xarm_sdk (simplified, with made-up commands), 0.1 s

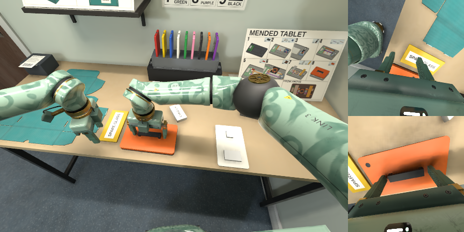R 472 66 33, 0 0 -100, -20 -98 0, 110. L 467 249 71, 1 0 -100, 100 6 1, 58. Base. Head -4 52. Camera 154 -5 535, 62 -5 -78, -7 -100 0
right.set_servo_cartesian([472.1, 66.2, 32.6, 180.0, -0.2, -11.4])
right.set_gripper_position(850)
left.set_servo_cartesian([466.8, 249.3, 70.5, 179.5, 0.2, 93.6])
left.set_gripper_position(447)
base.move(0.0, 0.0, 0.0)
head.move(-4.3, 51.5)

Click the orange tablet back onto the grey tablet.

right.set_servo_cartesian([465.3, 65.5, 57.5, 180.0, -0.3, -11.4])
left.set_servo_cartesian([466.5, 249.6, 70.8, 179.5, 0.2, 93.6])
left.set_gripper_position(634)
head.move(-4.2, 51.5)
